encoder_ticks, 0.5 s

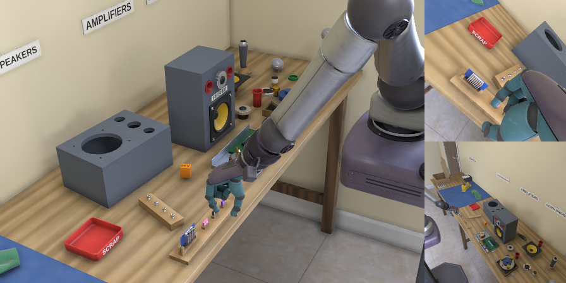R joints -87 48 -43 129 -7 -13 60, 364 256 915, 0 0 -100, 99 16 0, 14, tips 15 26 125, 15 68 125, 7 43 74, -10 40 66, -21 39 60. Torso joints 770. Base. Camera -136 1124 1691, 45 -73 -51, -86 -50 -3
1053,2596,1562,3516,1970,1900,2734,14,15,26,125,15,68,125,7,43,74,-10,40,66,-21,39,60,770,0,0,2048

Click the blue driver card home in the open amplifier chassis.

1081,2603,1574,3458,1971,1952,2739,13,15,27,125,15,67,125,6,44,73,-10,40,65,-21,39,60,770,0,0,2048
